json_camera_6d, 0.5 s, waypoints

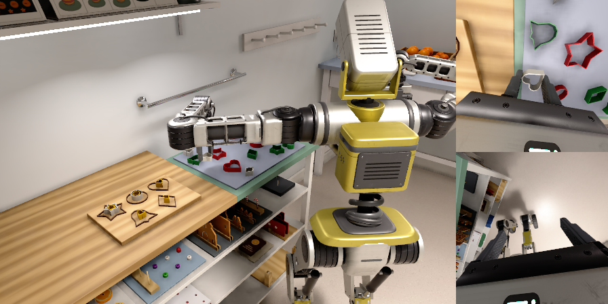R 607 -139 1348, 3 89 46, 100 -4 1, 110. L -87 12 1377, 2 88 47, 77 -32 55, 38. Base. Camera 722, -3 -88 -47
{"right": {"position": [0.607, -0.139, 1.348], "rotation": [-0.031, -0.464, 0.885, 0.999, -0.037, 0.015], "gripper": 0.110}, "left": {"position": [-0.087, 0.012, 1.377], "rotation": [-0.635, -0.352, 0.687, 0.772, -0.318, 0.550], "gripper": 0.038}, "base": [0.000, 0.000, 0.000]}

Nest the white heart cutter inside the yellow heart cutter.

{"right": {"position": [0.607, -0.139, 1.348], "rotation": [-0.031, -0.464, 0.885, 0.999, -0.037, 0.015], "gripper": 0.110}, "left": {"position": [-0.129, 0.027, 1.348], "rotation": [-0.089, -0.463, 0.882, 0.996, -0.068, 0.065], "gripper": 0.033}, "base": [0.000, 0.000, 0.000]}
